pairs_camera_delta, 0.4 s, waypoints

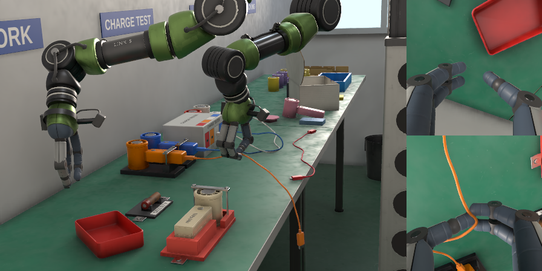R 76 56 1322, -5 99 15, -61 9 -79, 0, tips 0 -6 129, 12 3 131, -12 3 130. L -275 84 1141, 6 97 25, -1 25 -97, 24, tips 0 21 146, 12 -20 146, -12 -21 147. Base. Camera 1263, -5 -97 -24

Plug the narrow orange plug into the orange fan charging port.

R: position x=-31 y=-61 z=+28 rotation rx=-4.5 ry=-6.6 rz=+5.4 grip=+1 thumb thumb_x=+0 thumb_y=+5 thumb_z=-3 index index_x=+0 index_y=-5 index_z=-3 middle middle_x=+0 middle_y=-4 middle_z=-2 | L: position x=+0 y=+0 z=+0 grip=+1 thumb thumb_x=+0 thumb_y=-1 thumb_z=+0 index index_x=+0 index_y=+0 index_z=+1 middle middle_x=+0 middle_y=+0 middle_z=+0 | base forward=+0 left=+0 turn_left=+0.0
